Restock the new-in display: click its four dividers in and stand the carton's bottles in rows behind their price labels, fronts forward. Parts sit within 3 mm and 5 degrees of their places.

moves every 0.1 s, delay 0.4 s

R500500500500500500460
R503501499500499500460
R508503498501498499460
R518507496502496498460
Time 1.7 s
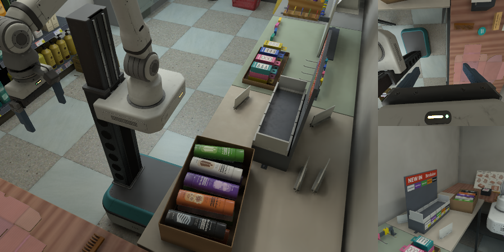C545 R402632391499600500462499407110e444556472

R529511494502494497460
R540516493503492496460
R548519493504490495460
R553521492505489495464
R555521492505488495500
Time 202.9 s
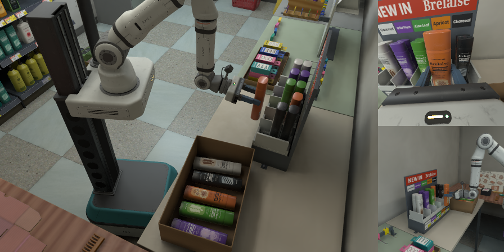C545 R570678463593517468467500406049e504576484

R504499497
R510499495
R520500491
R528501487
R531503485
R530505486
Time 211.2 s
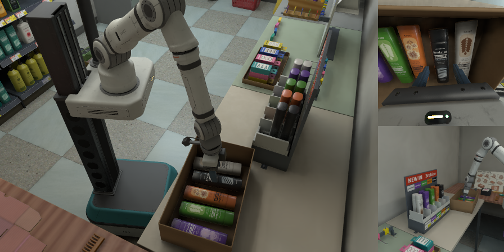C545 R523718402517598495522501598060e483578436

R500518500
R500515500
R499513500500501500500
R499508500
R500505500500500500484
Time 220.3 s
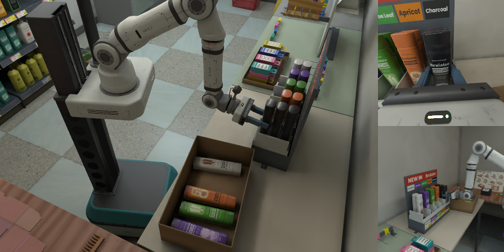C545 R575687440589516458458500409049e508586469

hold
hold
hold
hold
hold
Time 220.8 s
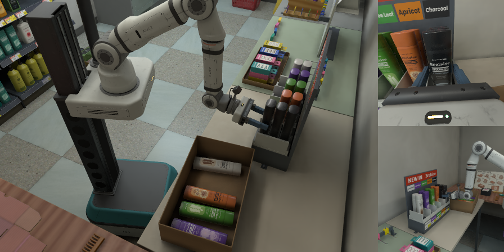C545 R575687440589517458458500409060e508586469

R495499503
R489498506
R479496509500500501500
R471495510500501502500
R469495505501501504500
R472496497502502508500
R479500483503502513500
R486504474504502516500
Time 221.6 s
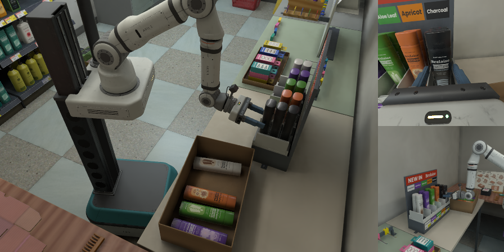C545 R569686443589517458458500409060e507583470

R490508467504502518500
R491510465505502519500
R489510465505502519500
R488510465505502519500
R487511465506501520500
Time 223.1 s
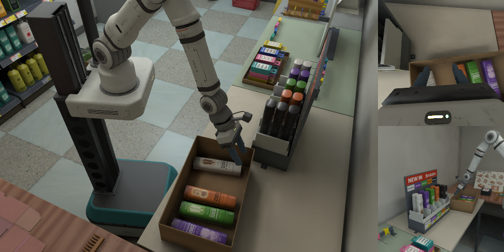C545 R542697400539587470462485409057e481567447

R471505468510498517500
R470505469510498517500
R470506471510497516500
R474512475509498514500
R479518480508499511500
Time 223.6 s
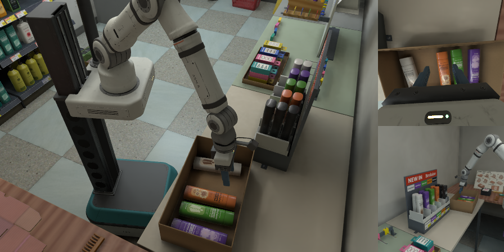C545 R529699382510599486470490405057e479575435

R486525487505499508500
R492528493503499504500
R497525498
R499518500
R499509500
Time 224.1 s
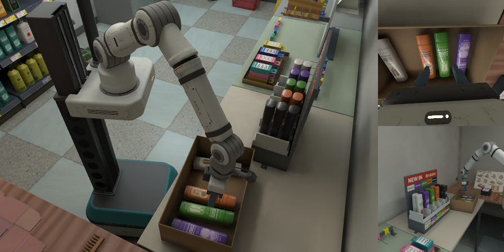C545 R516705369486599502475498403057e481589423

R500503500
hold
hold
R500500500
hold
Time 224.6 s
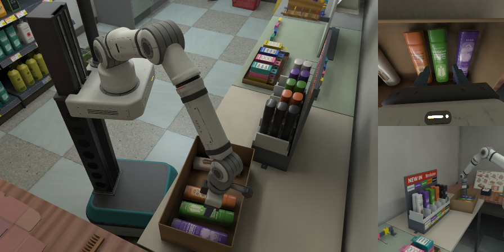C545 R514715368484599504475499403057e482595420

R500501500500500501500
R500503500
R500506500
R499512500
R499517500
R499519500
R500518500
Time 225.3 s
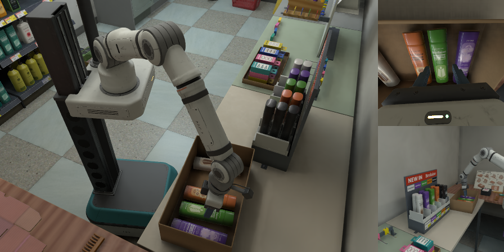C545 R514716368483598503475499403057e483596420

R499515501
R500512500
R500511500
R500510500
R500509500
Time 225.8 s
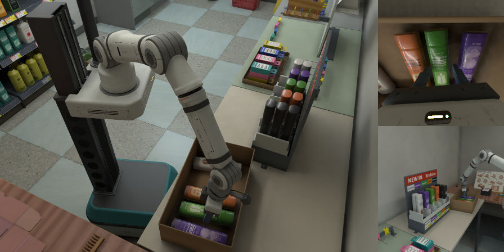C545 R514725368483598504476499403057e484602418

R500508500
R500506500
R500504500500500500487
hold
R500501500
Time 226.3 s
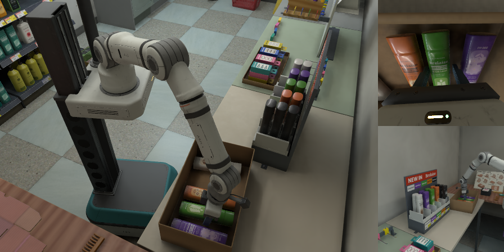C545 R514730368483598504476499403057e485605417

hold
hold
hold
R499498500500500500494
R499493500
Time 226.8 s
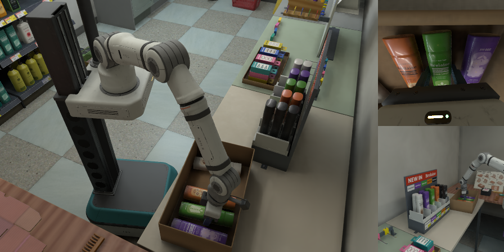C545 R514731368483598504476499403049e485606416

R500483500
R500473500
R499461500
R499453500
R499447502500500499500
R501447504
R505451511498500497500
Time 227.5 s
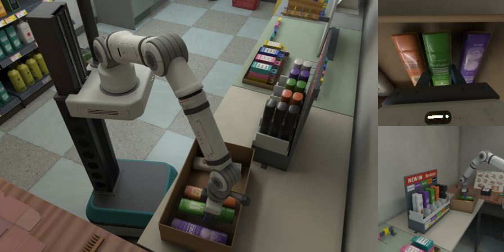C545 R514722368483598503476499403049e483599419

R511458519497501494500
R517467531495502490500
R522474539494502488500
R524482546493502486500
R525486550493502485500
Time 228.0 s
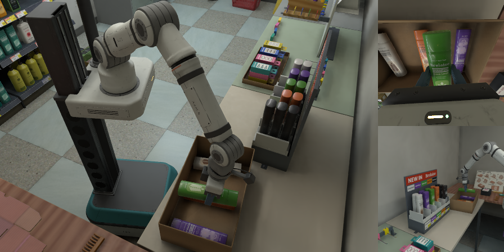C545 R516697372488599501475498403049e478580428

R524489553493503484500
R523490553493503484500
R521492554494503484500
R521493554494503484500
R520494554493503484500
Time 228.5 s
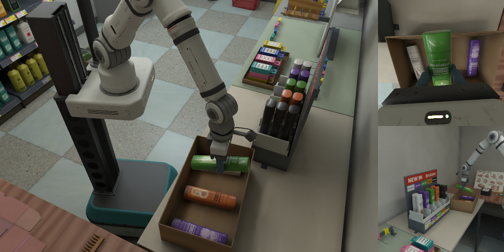C545 R528688395513599489470493405049e474563447

R521494554493503483500
R521493552493503483500
R523492550492502482500
R524492548492501482500
R525492545493501481500
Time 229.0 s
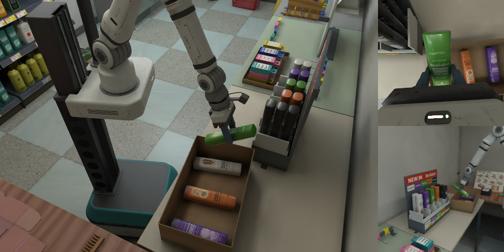C545 R539685423540588476462492408049e472555464

R527492542493501481500
R530493541492500481500
R533493540492499481500
R533493540493499481500
R534494540493499481500
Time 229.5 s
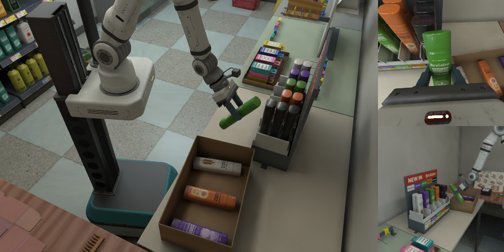C545 R551681447565567464457493410049e479555478

R535496540493498481500
R533498538494498482500
R528499534495498484500
R521499526496499488500
R515500518498499491500
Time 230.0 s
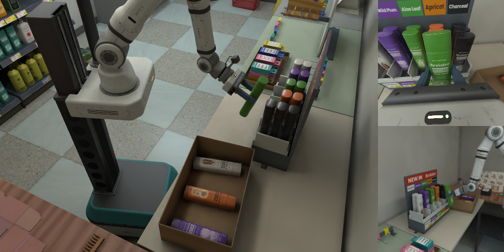C545 R569678469583537458456496410049e495567493

R508500509
R503499504
R500499501499500499500
hold
hold
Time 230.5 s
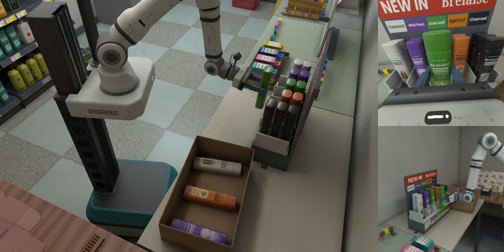C545 R579678481589518458458500409049e504577502

hold
hold
hold
hold
R499498500
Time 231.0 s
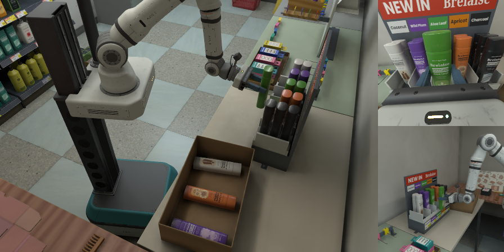C545 R579678481589517458458500409049e505578503

hold
hold
hold
R504500498
R509500495
R517499491
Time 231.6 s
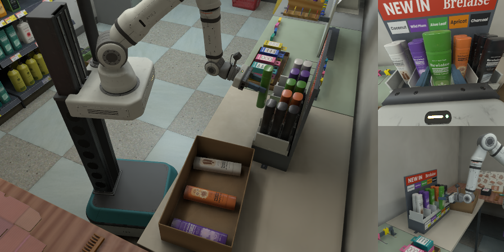C545 R579678481589517458458500409049e504578503

R523499489
R523501489
R519503491
R512505495
R506507497
R502511499
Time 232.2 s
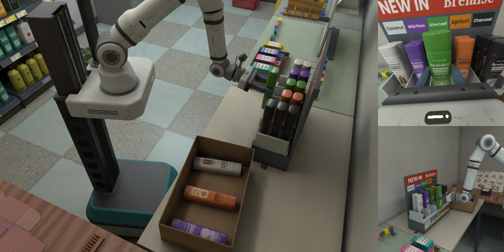C545 R587678477589517458457500410049e507580499

R500514500
R499514500
R499512500
R499507500
R500504500500500500512
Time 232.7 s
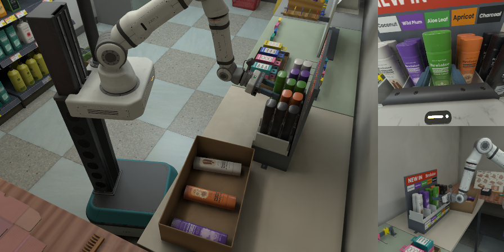C545 R591682475589517458458500409049e510585498

hold
hold
hold
hold
hold
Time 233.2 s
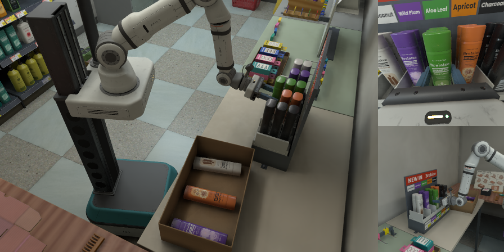C545 R591687475589517458458500409049e512588498

hold
hold
hold
hold
hold
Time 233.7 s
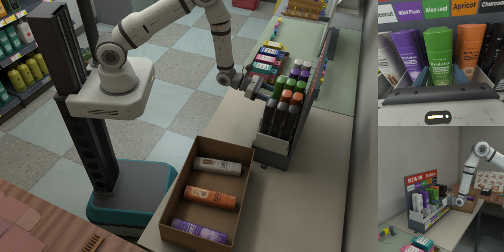C545 R591687475589517458458500409061e512588498

hold
R495499503
R489498506
R479496509501500501500
R471495510501500502500
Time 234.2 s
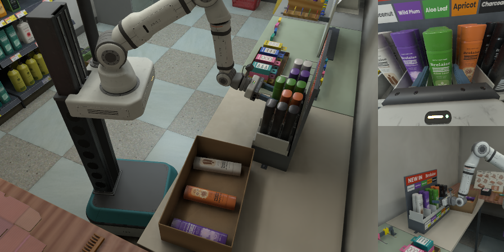C545 R591687475589517458458500409061e512588498

R468494504501500504500
R469496494502501507500
R474500480504501512500
R479504469506501516500
R482507462506501517500
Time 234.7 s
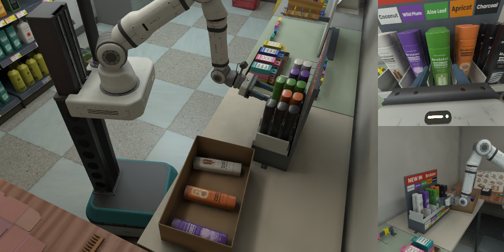C545 R582686479589519459458500409061e509583501

R484509460507500518500
R483511460507500519500
R482510460507500519500
R481511460507499518500
R481511460507499518500
